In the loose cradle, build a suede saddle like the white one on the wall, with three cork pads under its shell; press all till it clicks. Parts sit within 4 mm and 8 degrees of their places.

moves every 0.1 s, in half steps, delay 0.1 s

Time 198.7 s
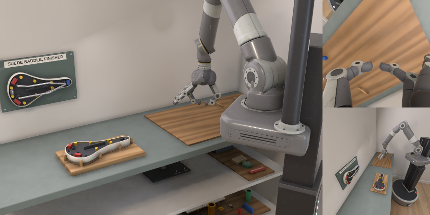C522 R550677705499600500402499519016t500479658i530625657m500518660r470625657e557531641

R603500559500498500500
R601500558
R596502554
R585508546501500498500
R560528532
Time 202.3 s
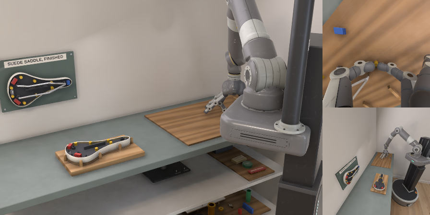C522 R586696724500600500402500518004t500484658i530623658m500512660r470624658e575549664

R500492500i500492506m500494497r500493506
R500478500t500505498i500492506m500493497r500492506
R500458500t500506497i500492506m500492496r500492506
R500440500i500492505m500491496r500492506
R500442500i500492505r500492505
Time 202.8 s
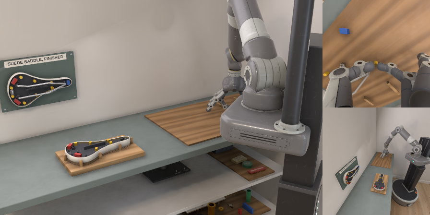C522 R586688724500600500402500518004t500484658i530611667m500512660r470612667e575544660

R500460500i500492505r500492505
R500478500t500507496i500492505m500491495r500493504e492490490
R500490500i500492505r500493504
Ri500492504r500494503
hold
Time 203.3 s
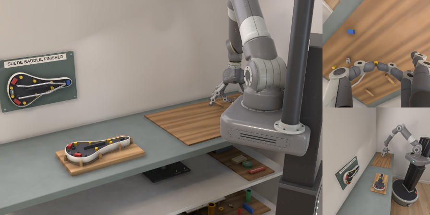C522 R586682724500600500402500518004t500484658i530600674m500512660r470601673e574541657

Rr500496502
hold
hold
R494486495500498500500
R484472488500496500500
R462474469500490500500
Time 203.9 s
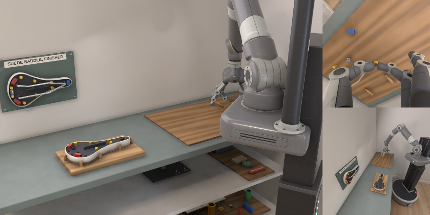C522 R584679723500600500401500517004t500484658i530596676m500512660r470597676e574539655

R439484450500484500500
R419494436500478500500
R406498428500476500500
R401500423498476499500
R401500423498474499500
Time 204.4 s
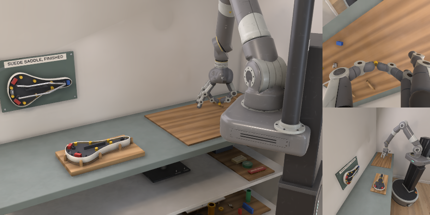C522 R562677705500600500400500497004t500484658i530596676m500512660r470597676e566530644

R403500424500474500500
R405500425499476502500
R403500424497476501500
R403500424498474499500
R403500424500474500500e456490457
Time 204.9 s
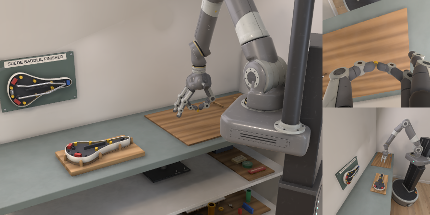C522 R538677687500600500403500475004t500484658i530596676m500512660r470597676e558527635

R404500422499476502500
R403500424499476502500
R405500425500474500500
R405500425500474500500
R404500422497476501500
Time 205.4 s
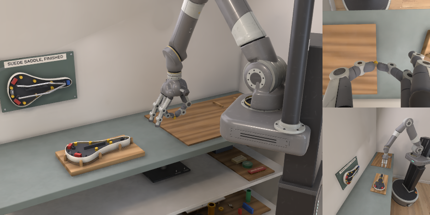C522 R511677666500600500412500452004t500484658i530596676m500512660r470597676e546525624

R403500424497474501500
R402498426499474502500
R403498424499474502500
R404500422499476502500
R405500425500476500500
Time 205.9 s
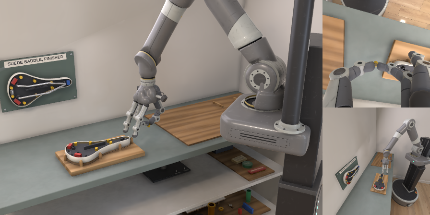C522 R481677642500600499428500431004t500484658i530596676m500512660r470597676e533529614

R403500424502474501500e452522460
R403500424501474503500e454526461
R405500425499476502500
R404500427499476502500
R403500424499474502500
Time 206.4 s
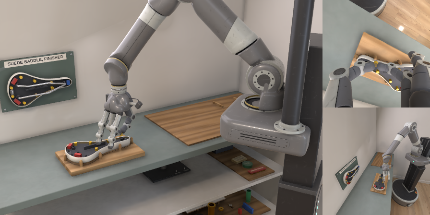C522 R454677622500600500447500415004t500484658i530596676m500512660r470597676e520536604

R404500422500474500500
R407500426500476500500
R419506436499478502500
R437514451499484502500
R461518471499490502500
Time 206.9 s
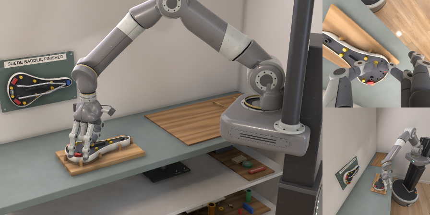C522 R431678603501600500466500406004t500484658i530596676m500512660r470597676e508549597

R484520488
R497514497
R500506500
hold
hold
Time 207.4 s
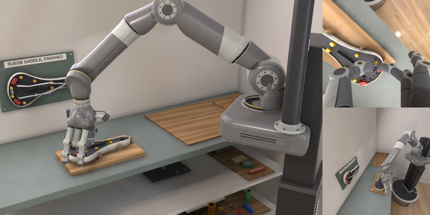C522 R428681601500600499468499405004t500484658i530596676m500512660r470597676e506552597

hold
hold
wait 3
R499512502500498500500
R497522501
R499526502
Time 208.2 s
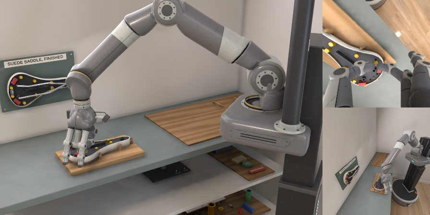C522 R428684602500600499468499405004t500484658i530596676m500512660r470597676e505553597

R499520502
R500510500
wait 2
Rt500505497i500499500m500493496r500499500
Rt500502499m500498499
Rt500499500i500501500m500501500r500501500
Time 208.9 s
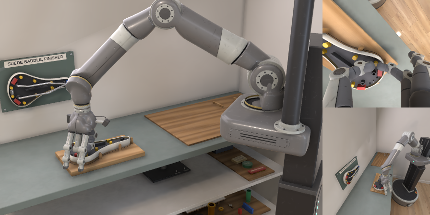C522 R428687602500600499468499405004t500484658i530595676m500512660r470596676e504555598

Rt500498500i500501500m500502500r500501500
Rt500496500m500504500
Rt500497500i500509495m500504500r500509495
Ri500517490r500516491
Ri500519489r500520487
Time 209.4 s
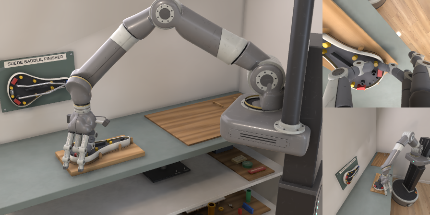C522 R428687602500600499468499405010t500481658i530598675m500515660r470599675e504555598

Ri500518488r500517488
R500492500i500511491r500510492
R500484500i500506494r500507494
R500484500i500505496
R498492495i500503497
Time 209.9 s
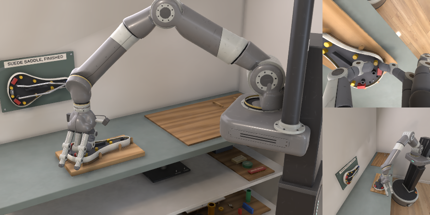C522 R428685602500600499468499405012t500481658i530619662m500516660r470623659e505553597

R496496485495500502500i500503497
R493500477492500503500i500505496r500501499
R494506484495500502500i500505496
R496514494
R500520500i500504497
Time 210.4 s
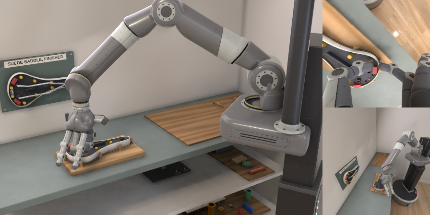C522 R427685598499600496468495405012t500481658i530622659m500516660r470624657e505554598

R503526503
R503530503
R501536503498500499500t500499503
R500534500t500497506
hold
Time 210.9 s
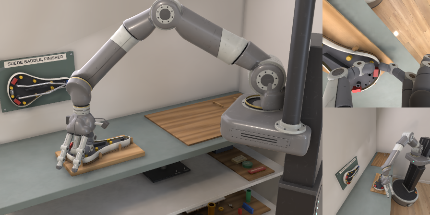C522 R427688599498600496468496405008t500485652i530624658m500516660r470625657e504556599

R499516493t500494509
R500502491t500492510
R499486493t500492511
R498472495t500492509
R501464498503500499500
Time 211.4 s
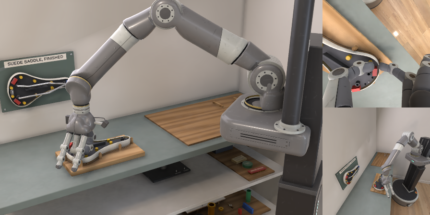C522 R427686598498600496468495405011t500482659i530624658m500516660r470625657e504555598

R500464500508500497500t500500499
R499476497508500497500t500503495e501490474
R499490497t500504495e501494483
hold
hold
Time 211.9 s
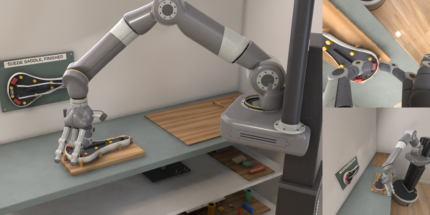C522 R426679597500600500468500405013t500480659i530624658m500516660r470625657e506551594

hold
R500500500
hold
hold
R512492508t500498500m500502500
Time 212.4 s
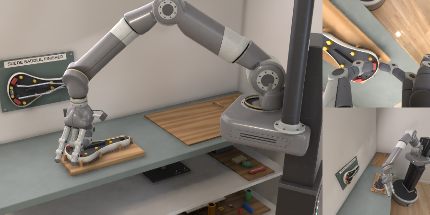C522 R427679598500600500468500405012t500481658i530624658m500516660r470625657e506551594

R527486517500502500500
R550486534500506500500
R572494549500510500500
R589498561500510500500
R598500565498510499500
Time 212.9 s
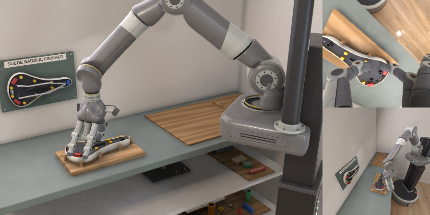C522 R442677608499600500463500407016t500479658i530624658m500518660r470625657e515541599

R601500567498512499500
R601500567501512498500
R601500567501512498500
R601500567501512498500
R601500567501512498500
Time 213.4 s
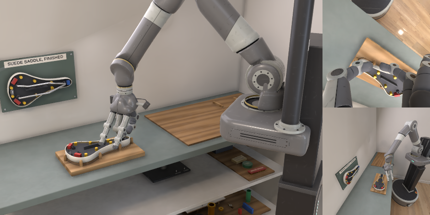C522 R470677627499600500453500412016t500479658i530624658m500518660r470625657e529530608

R599500566500512500500e545476523
R599500566498512499500
R599500566499512497500
R600500569501512498500
R601500567501512498500
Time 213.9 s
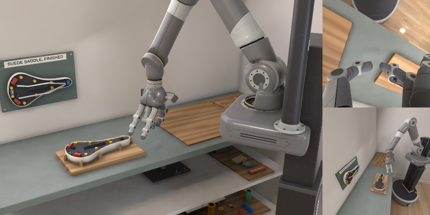C522 R498677645499600500443499418016t500479658i530624658m500518660r470625657e543524616

R601500567501512498500
R599500566501512498500
R599500566500512500500
R599500566500512500500
R601500567501510498500
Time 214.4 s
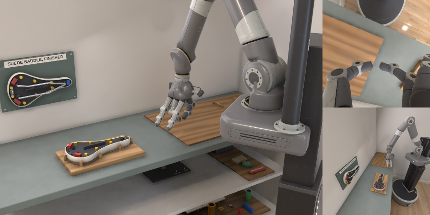C522 R527677663499600499434499425016t500479658i530624658m500518660r470625657e557521625

R601500567501510498500
R599500566501512498500
R599500568501512498500
R600500569501512498500e539508529
R601500567500512500500e539510529
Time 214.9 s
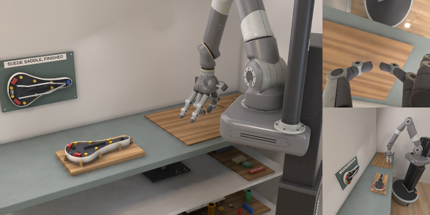C522 R552677680500600500427500432016t500479658i530624658m500518660r470625657e567522632

R599500566500512500500
R601500567501512498500
R601500567501512498500
R599500566501512498500
R599500566503512499500
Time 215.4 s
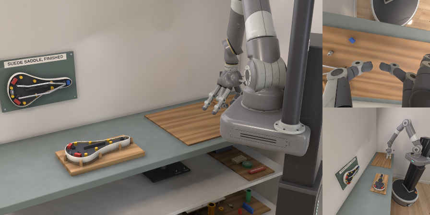C522 R583677700500600499419499441016t500479658i530624658m500518660r470625657e582527643

R599500566502512501500
R601500567500512500500
R601500567501512498500
R599500566501512498500
R598500565501512498500
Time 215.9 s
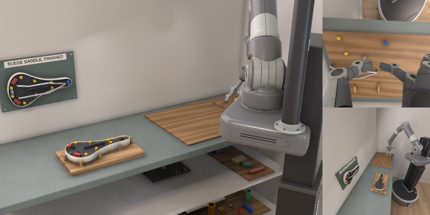C522 R611677718500600499413499451016t500479658i530624658m500518660r470625657e595536653

R593502561503510499500
R581508553502510501500
R557526538
R534544522501504498500
R513544510e501530522
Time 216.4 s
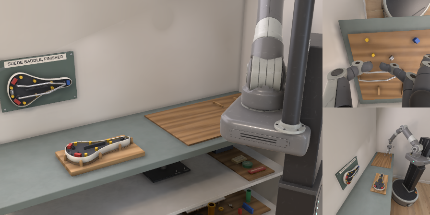C522 R630682731499600499409499458016t500479658i530624658m500518660r470625657e605548661

R503530503
R498514499
R501506498
hold
hold
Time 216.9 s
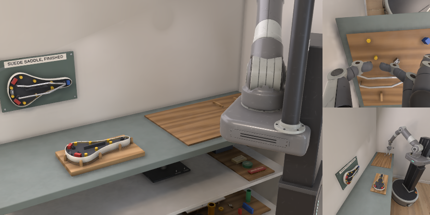C522 R630687731500600500409500458016t500479658i530624658m500518660r470625657e605551664

hold
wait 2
R500510500
R500524500
R502536501
R501538503
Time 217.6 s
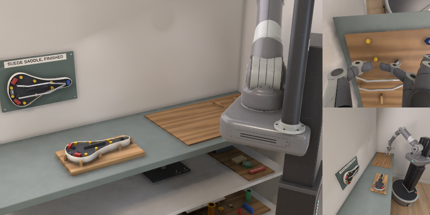C522 R630690731500600499409500458016t500479658i530624658m500518660r470625657e605552664

R499530502
R498520499
R500510500
hold
hold
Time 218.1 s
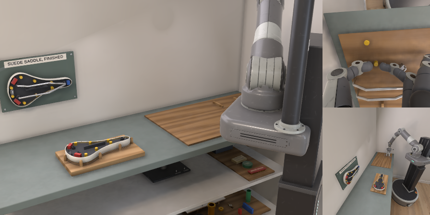C522 R631696732500600500409500458016t500479658i530624658m500518660r470625657e606557667

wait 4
R501500498t500506500m500495500
hold
Rm500495500
Rt500504500m500495500
Rt500501500m500498500
Rt500501498i500500499m500497498r500499501
